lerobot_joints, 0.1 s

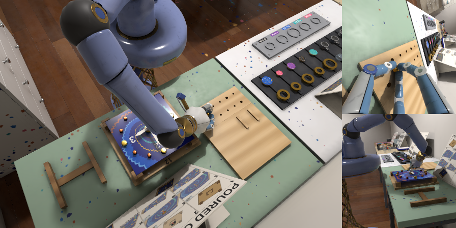R joints 47 71 39 94 8 57 -72, 463 49 33, -21 79 -57, 75 51 43, 7, tips 0 -15 146, 4 3 145, -13 7 146. Torso joints 586. Base. Camera 721 -294 715, -41 29 -86, 55 83 1
{"j1.pos": 46.6, "j2.pos": 70.6, "j3.pos": 39.0, "j4.pos": 94.4, "j5.pos": 7.9, "j6.pos": 57.1, "j7.pos": -71.7, "grip.pos": 5, "thumb_x.pos": 0.0, "thumb_y.pos": -15.1, "thumb_z.pos": 145.8, "index_x.pos": 4.2, "index_y.pos": 2.5, "index_z.pos": 145.1, "middle_x.pos": -13.1, "middle_y.pos": 7.4, "middle_z.pos": 146.2, "t1.pos": 586.0, "forward.pos": 0.0, "left.pos": 0.0, "turn_left.pos": 0.0}

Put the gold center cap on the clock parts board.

{"j1.pos": 46.6, "j2.pos": 70.6, "j3.pos": 39.0, "j4.pos": 94.4, "j5.pos": 7.9, "j6.pos": 57.0, "j7.pos": -71.7, "grip.pos": 0, "thumb_x.pos": 0.0, "thumb_y.pos": -13.1, "thumb_z.pos": 144.8, "index_x.pos": 2.9, "index_y.pos": 2.1, "index_z.pos": 144.6, "middle_x.pos": -10.1, "middle_y.pos": 5.4, "middle_z.pos": 145.2, "t1.pos": 586.0, "forward.pos": 0.0, "left.pos": 0.0, "turn_left.pos": 0.0}
